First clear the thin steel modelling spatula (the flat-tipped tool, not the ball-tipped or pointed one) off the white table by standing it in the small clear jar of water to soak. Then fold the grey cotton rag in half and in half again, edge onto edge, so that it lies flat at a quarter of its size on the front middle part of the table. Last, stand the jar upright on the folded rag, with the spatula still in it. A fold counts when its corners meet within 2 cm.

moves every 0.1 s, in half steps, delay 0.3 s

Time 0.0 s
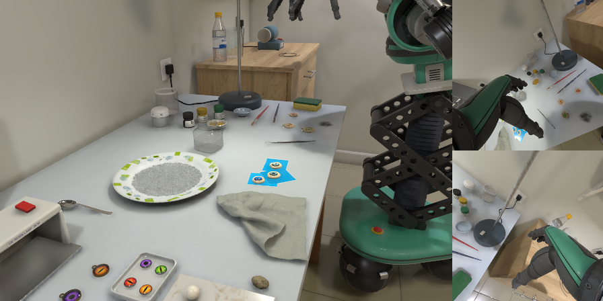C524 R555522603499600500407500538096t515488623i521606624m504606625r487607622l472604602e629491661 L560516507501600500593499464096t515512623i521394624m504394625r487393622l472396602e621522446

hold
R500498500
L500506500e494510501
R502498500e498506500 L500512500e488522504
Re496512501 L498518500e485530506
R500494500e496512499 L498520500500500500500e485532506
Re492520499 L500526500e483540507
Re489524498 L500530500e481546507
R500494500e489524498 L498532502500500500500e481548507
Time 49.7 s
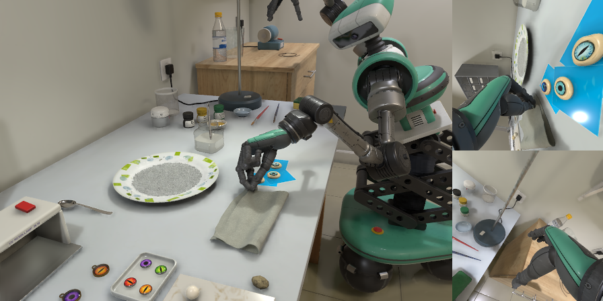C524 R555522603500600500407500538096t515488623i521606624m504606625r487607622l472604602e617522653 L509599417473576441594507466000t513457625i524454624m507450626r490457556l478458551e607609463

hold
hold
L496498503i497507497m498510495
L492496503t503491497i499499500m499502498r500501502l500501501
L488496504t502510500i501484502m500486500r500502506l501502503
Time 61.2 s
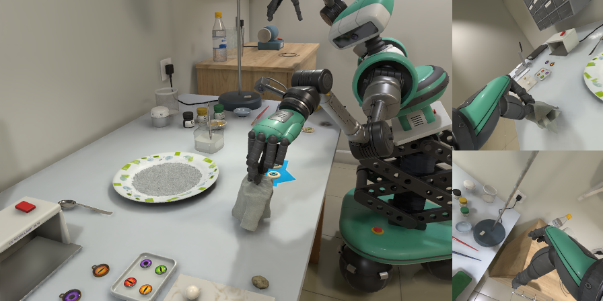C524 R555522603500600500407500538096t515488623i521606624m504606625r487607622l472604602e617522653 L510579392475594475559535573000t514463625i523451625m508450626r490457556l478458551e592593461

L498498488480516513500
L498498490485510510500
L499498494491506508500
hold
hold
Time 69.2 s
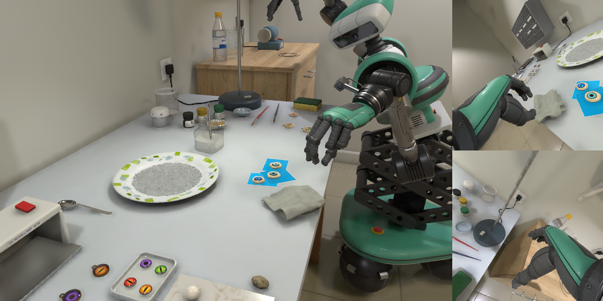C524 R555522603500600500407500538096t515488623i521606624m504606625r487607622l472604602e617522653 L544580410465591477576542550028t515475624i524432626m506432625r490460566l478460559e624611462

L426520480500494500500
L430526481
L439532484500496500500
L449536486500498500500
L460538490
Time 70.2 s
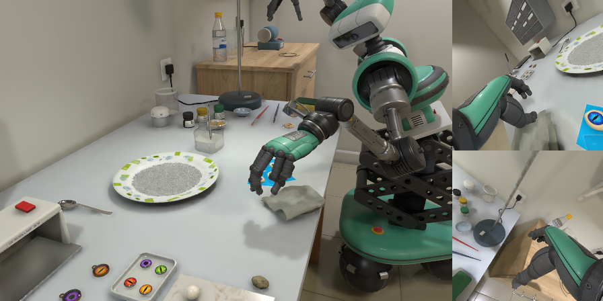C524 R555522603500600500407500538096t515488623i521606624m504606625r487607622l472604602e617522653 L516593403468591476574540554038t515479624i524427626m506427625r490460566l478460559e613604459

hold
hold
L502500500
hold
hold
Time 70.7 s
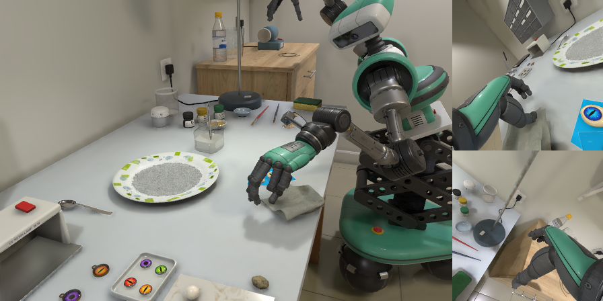C524 R555522603500600500407500538096t515488623i521606624m504606625r487607622l472604602e617522653 L515598403467591476574541554038t515479624i524427626m506427625r490460566l478460559e614606460

L500502500
hold
L500504500t500501500
L495506497
L487504494
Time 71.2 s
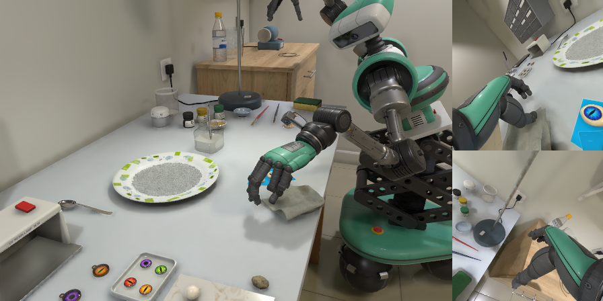C524 R555522603500600500407500538096t515488623i521606624m504606625r487607622l472604602e617522653 L515598403467591476574541554037t515479624i524427626m506427625r490460566l478460559e615606460

L476504488t500502501
L467504483t501503501
L458504478
L451504475
L449504474t500504500
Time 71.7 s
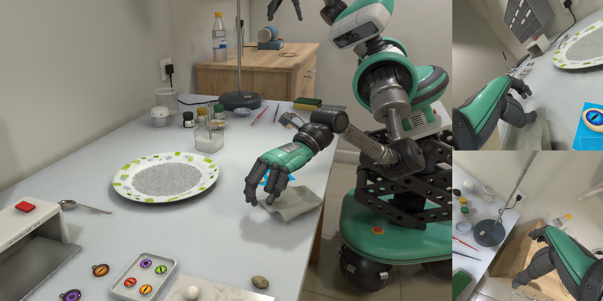C524 R555522603500600500407500538096t515488623i521606624m504606625r487607622l472604602e617522653 L513598402467591476574541554036t515478624i524427626m506427625r490460566l478460559e613605459

L451504471
L451504469t500504500
L452504469
L452504467500500502500
L454506467
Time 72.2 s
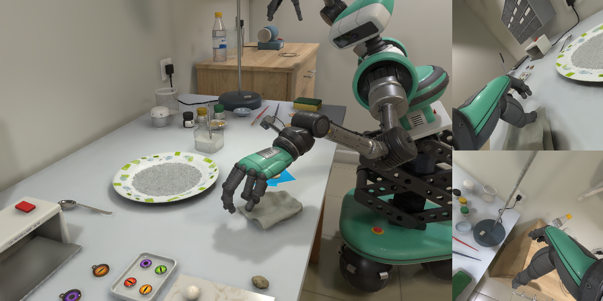C524 R555522603500600500407500538096t515488623i521606624m504606625r487607622l472604602e617522653 L502598396468592476574540554037t515479624i524427626m506427625r490460566l478460559e604596457

L459506470
L466506475500500500500
L476506478
L486504478t501504501
hold
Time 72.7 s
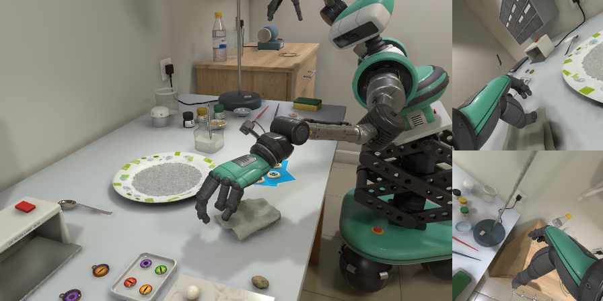C524 R555522603500600500407500538096t515488623i521606624m504606625r487607622l472604602e617522653 L491598389467592477574540554038t515480624i524427626m506427625r490460566l478460559e593579457

L495504495t500504501
hold
L500506498498500500500t499503501
L500506498
hold
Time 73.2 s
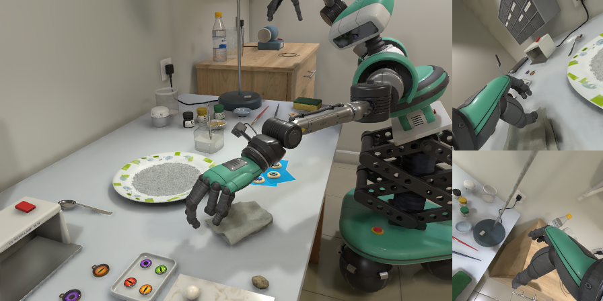C524 R555522603500600500407500538096t515488623i521606624m504606625r487607622l472604602e617522653 L487597385467592477574540554039t516480624i524427626m506427625r490460566l478460559e587565460

Lt499502500
hold
L501506494500496502500
L502504488498492502500
L505504479496486503500t499503500
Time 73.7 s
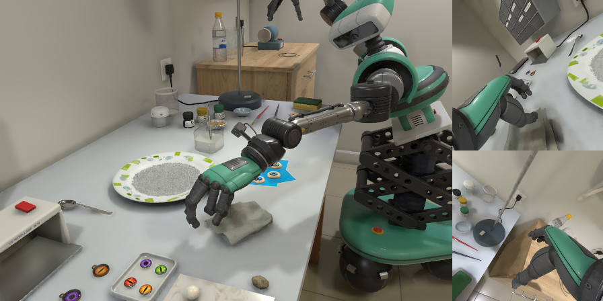C524 R555522603500600500407500538096t515488623i521606624m504606625r487607622l472604602e617522653 L487597385467591476574541554039t516480625i524427626m506427625r490460566l478460559e587565460

L510504472496480503500
L517504467497474505500t498503500
L521504466497472505500
L527504469500470500500
L534504472502468498500
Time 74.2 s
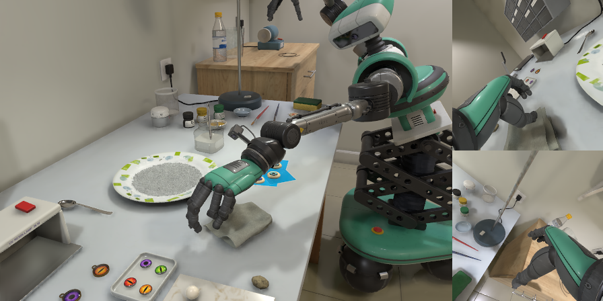C524 R555522603500600500407500538096t515488623i521606624m504606625r487607622l472604602e617522653 L487597382468591473569542559038t516479624i524427626m506427625r490460566l478460559e586564460

L539504476504468497500
L542504481504468497500
L543504489504468497500t499504501
L544504495502468498500
L545504501502468498500
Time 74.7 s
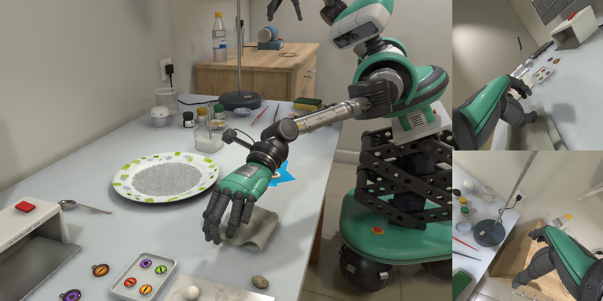C524 R555522603500600500407500538096t515488623i521606624m504606625r487607622l472604602e617522653 L496597373476590465549543576037t515479624i524427626m506427625r490460566l478460559e587563460

L547506505500468498500t499505501
L546506509500468498500
L544504511502468498500
L543504515502468498500
L543506517502470498500t499506500
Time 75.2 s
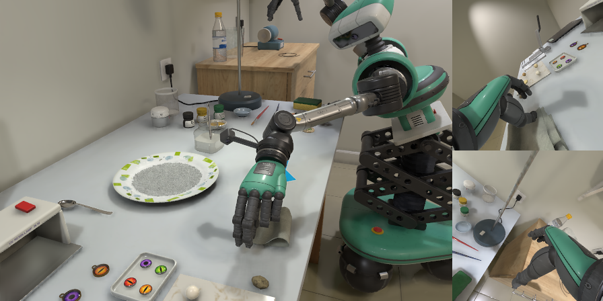C524 R555522603500600500407500538096t515488623i521606624m504606625r487607622l472604602e617522653 L507597372488591461526541587037t515478625i524427626m506427625r490460566l478460559e592559458

L539506518500472498500
L533504515500476500500
L524504510500482500500
L515504506502488498500t498506500
L507506503
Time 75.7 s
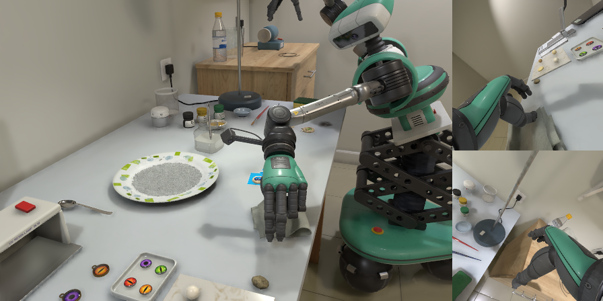C524 R555522603500600500407500538096t515488623i521606624m504606625r487607622l472604602e617522653 L518597376499591459502541591037t515479625i524427626m506427625r490460566l478460559e595552458

L502506502
L500506502500500500500
Lt499504500
L500504500
hold
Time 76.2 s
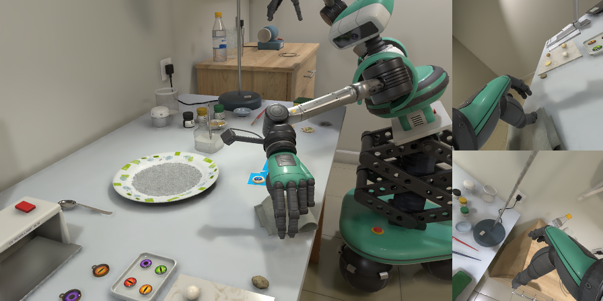C524 R555522603500600500407500538096t515488623i521606624m504606625r487607622l472604602e617522653 L522597377503592460493540591039t515480624i524427626m506427625r490460566l478460559e595552458

L500496500500504500500
L500488500500506500500
L500476502500512500500
L501468504498518500500t500498500
L500472510498526500500t501496500
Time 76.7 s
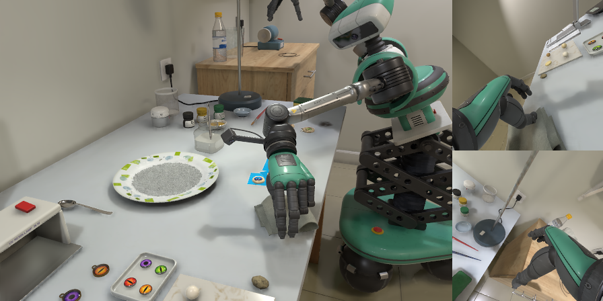C524 R555522603500600500407500538096t515488623i521606624m504606625r487607622l472604602e617522653 L522597377502592460494540591040t515481624i524427626m506427625r490460566l478460559e596551458

L500482514500532500500
L502492514500536500500
L502496514500538500500
L501498516500538500500
L501498516500536500500
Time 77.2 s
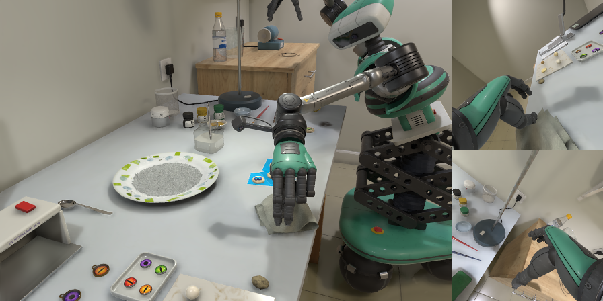C524 R555522603500600500407500538096t515488623i521606624m504606625r487607622l472604602e617522653 L522591379496591459508541591040t515482624i524427626m506427625r490460566l478460559e603543458

L501498516500536500500
L501498516500538502500
L501498516500538502500
L501498516500538500500
L501498516500538500500
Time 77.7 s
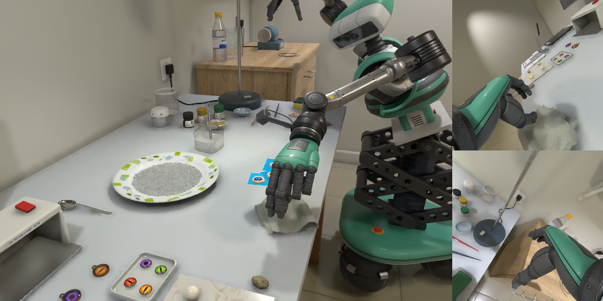C524 R555522603500600500407500538096t515488623i521606624m504606625r487607622l472604602e617522653 L521591383482591463540541582038t515480624i524427626m506427625r490460566l478460559e615537458

L500498514500536500500
L502496512500536502500
L502494510498536502500
L502496512498536500500
L500498514498538500500
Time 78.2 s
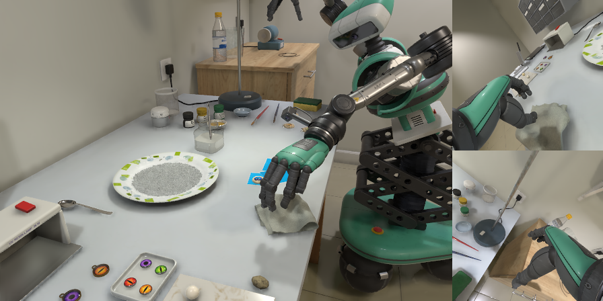C524 R555522603500600500407500538096t515488623i521606624m504606625r487607622l472604602e617522653 L521591388471591472566541563038t515480624i524427626m506427625r490460566l478460559e622536459

L498500514500538500500
L498500512500538500500
L500504512498534498500
L501510508498530500500
L501520504498522500500
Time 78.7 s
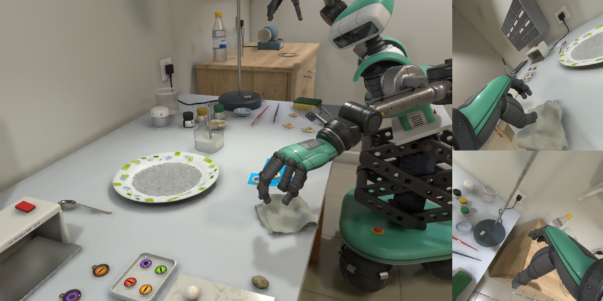C524 R555522603500600500407500538096t515488623i521606624m504606625r487607622l472604602e617522653 L520590392462591483582542539038t515480624i524427626m506427625r490460566l478460559e631554452

L500526500500516500500
L500526500
L502518500500504500500
L502512500
L502506500
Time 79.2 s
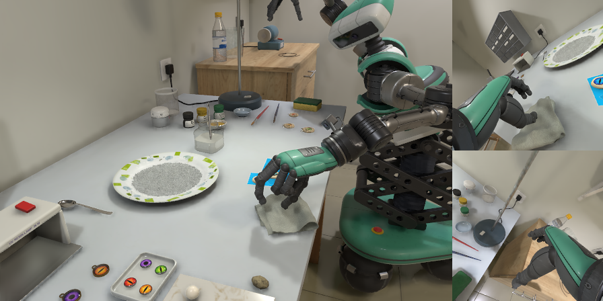C524 R555522603500600500407500538096t515488623i521606624m504606625r487607622l472604602e617522653 L520594394459591492589542518038t515480624i524427626m506427625r490460566l478460559e628567450

L500504500
hold
hold
hold
L500502500500496500500
